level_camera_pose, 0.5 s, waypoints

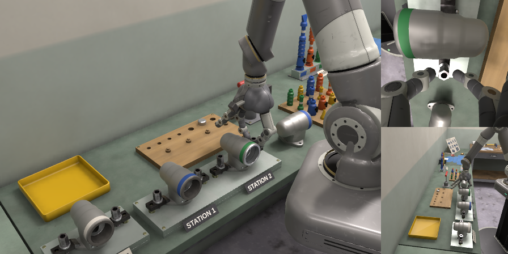R 158 655 1048, 0 100 0, -63 0 77, 31, tips 0 -29 176, 30 121 160, 0 26 178, -30 125 157. Camera 1567, -2 50 86, 100 5 0
R540664512500600500437500577031t500500500i500500500m500500500r500500500

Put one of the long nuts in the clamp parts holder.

R540665512500600500437500578015t500510500i500505495m500493500
